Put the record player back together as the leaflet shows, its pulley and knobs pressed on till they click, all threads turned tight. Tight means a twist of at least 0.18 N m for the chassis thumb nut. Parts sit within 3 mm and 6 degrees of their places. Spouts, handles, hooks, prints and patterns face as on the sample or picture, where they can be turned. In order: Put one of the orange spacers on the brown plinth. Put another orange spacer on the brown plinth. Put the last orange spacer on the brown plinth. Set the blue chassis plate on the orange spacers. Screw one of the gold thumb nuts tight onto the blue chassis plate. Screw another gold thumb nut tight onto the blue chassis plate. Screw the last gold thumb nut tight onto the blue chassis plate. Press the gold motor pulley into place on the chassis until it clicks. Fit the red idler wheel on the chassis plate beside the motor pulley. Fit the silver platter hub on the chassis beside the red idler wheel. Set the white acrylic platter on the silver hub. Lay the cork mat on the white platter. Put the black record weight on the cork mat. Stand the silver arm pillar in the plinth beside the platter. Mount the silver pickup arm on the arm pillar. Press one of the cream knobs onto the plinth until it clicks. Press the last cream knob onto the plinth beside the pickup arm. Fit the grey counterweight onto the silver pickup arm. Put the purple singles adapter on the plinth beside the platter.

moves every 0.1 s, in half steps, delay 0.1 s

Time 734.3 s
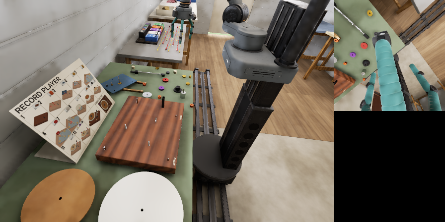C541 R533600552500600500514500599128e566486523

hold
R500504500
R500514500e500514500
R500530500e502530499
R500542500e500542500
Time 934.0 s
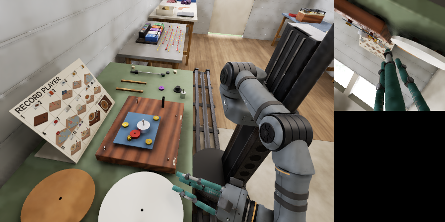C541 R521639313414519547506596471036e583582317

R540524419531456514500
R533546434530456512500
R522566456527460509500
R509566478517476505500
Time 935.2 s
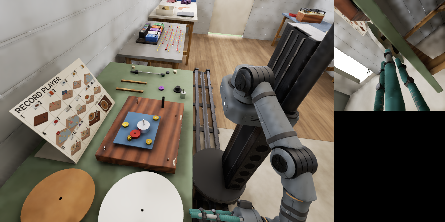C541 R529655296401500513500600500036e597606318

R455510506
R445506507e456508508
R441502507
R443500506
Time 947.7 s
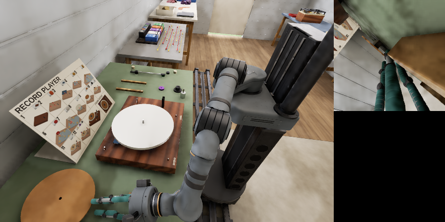C541 R450657307407536513535593495031e536588334

R460502506
R467498504501500502500
R480488503502500512500
R492476501504498522500
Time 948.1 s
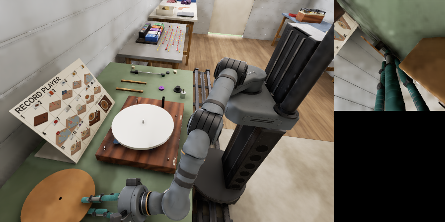C541 R443656308406532513532595496031e533592336

R497472499503498526500
R497472499503500526469
R498482501502500518500
R500492500
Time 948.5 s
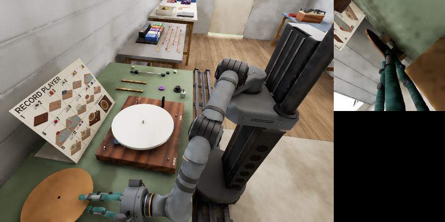C541 R442651308402516513516599498024e535598336

hold
hold
hold
hold
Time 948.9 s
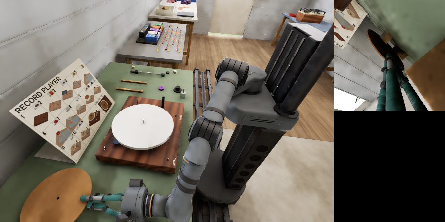C541 R442650308402515513515599498009e535599336

R501482502500502500500
R507462506500504500500
R522444524501508502500
R540434545502512506500e510428503
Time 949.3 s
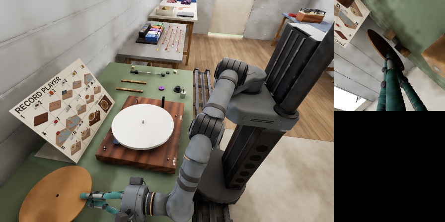C541 R444644310402515516515599498008e535590335

R554436559502514506500
R561444567502516506500
R567450571502518506500
R569454571502518506500
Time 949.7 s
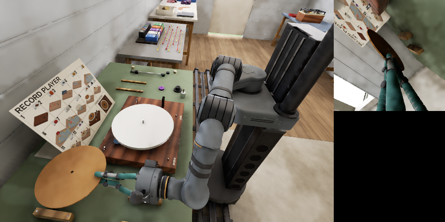C541 R457631323404512524511599498008e540574336

R570464574502518506500
R571476576503518508500
R573480577503518508500
R573480577502518506500
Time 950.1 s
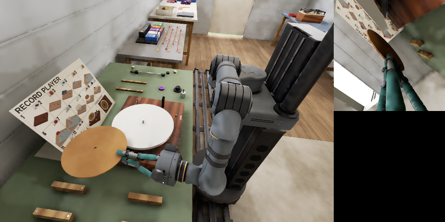C541 R470626337406508534508600498008e545567337

R573480577502516506500
R573480577502516506500
R573482577502518506500
R575482577502518506500e542488510
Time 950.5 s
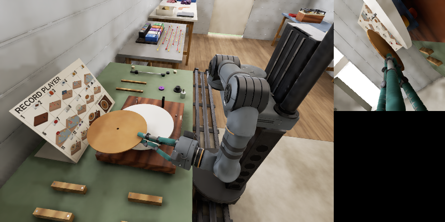C541 R488621355410504544503600498008e556561337

R575480577504518505500
R570480574501516504500
R553486557501514504500
R537492537501510504500
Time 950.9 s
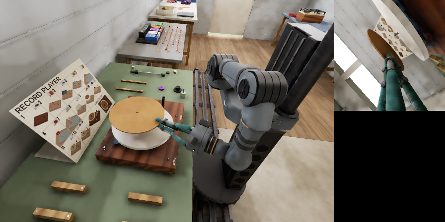C541 R501617368414501552501600499008e563559339

R520498520
R507500508500504500500
hold
R500500500
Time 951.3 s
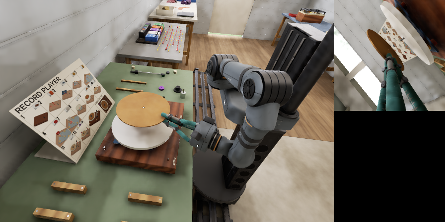C541 R504617372417500556500600500008e566558339

hold
hold
R498520494499500496500
R495542491495500493500
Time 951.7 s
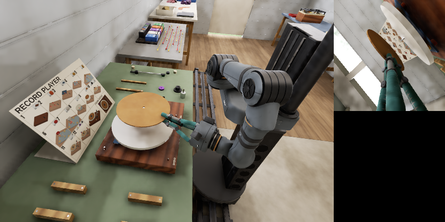C541 R504618372417501555501600499008e566559339

R495550491493500492500
R496548495493500492500
R497534499495500493500
R499520498
